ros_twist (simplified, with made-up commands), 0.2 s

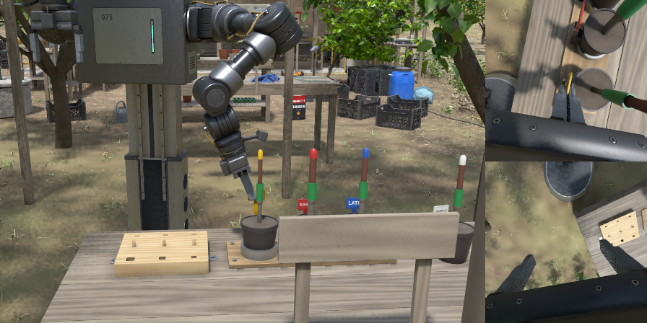R 370 -115 487, 0 0 -100, 0 100 0, 110. L 442 418 146, -8 37 -93, 98 20 0, 2. Base. Camera 1736 555 588, -96 -12 -26, -13 99 0

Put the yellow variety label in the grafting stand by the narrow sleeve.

right_twist: {linear: {x: 0.000, y: 0.000, z: 0.000}, angular: {x: 0.00, y: 0.00, z: 0.00}}
right_gripper: {position: 0.110}
left_twist: {linear: {x: 0.001, y: 0.002, z: -0.021}, angular: {x: 0.00, y: 0.00, z: 0.00}}
left_gripper: {position: 0.000}
cmd_vel: {linear: {x: 0.000, y: 0.000}, angular: {z: 0.00}}
